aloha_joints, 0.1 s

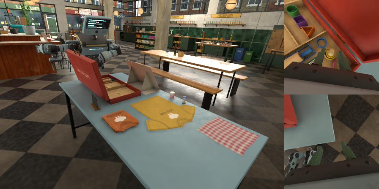R joints 126 117 -88 137 90 -85 16, 290 -487 153, 22 1 -98, 5 -100 0, 59. L joints 120 -9 -107 84 -126 48 -116, 503 -221 69, 43 -48 -76, -75 -67 0, 40. Torso joints 359. Base. Camera 2028 -768 588, -70 58 -41, 63 78 4
[2.096, -0.150, -1.875, 1.470, -2.200, 0.837, -2.024, 0.37, 2.200, 2.045, -1.535, 2.383, 1.563, -1.478, 0.284, 0.54, 0.359, 0.000, 0.000, 0.000]

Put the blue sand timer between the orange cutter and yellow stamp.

[2.152, -0.103, -1.844, 1.576, -2.180, 0.885, -1.995, 0.43, 2.200, 2.045, -1.535, 2.383, 1.563, -1.478, 0.285, 0.54, 0.359, 0.000, 0.000, 0.000]
